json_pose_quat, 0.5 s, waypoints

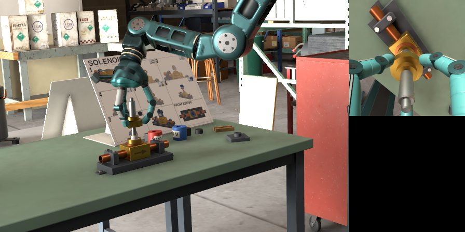R 509 147 127, 0 0 -100, 7 -100 0, 45, tips 0 -31 152, 26 15 152, -28 16 152. Base. Camera -461 1349 444, 56 -81 -20, -83 -56 -5
{"arm": {"position": [0.509, 0.147, 0.127], "rotation": [0.002, 0.999, 0.038, -0.002], "gripper": 0.045, "thumb": [0.000, -0.031, 0.152], "index": [0.026, 0.015, 0.152], "middle": [-0.028, 0.016, 0.152]}, "base": [0.000, 0.000, 0.000]}

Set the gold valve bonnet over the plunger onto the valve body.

{"arm": {"position": [0.509, 0.147, 0.114], "rotation": [0.001, 0.999, 0.037, -0.002], "gripper": 0.030, "thumb": [0.000, -0.019, 0.147], "index": [0.011, 0.006, 0.145], "middle": [-0.011, 0.009, 0.146]}}
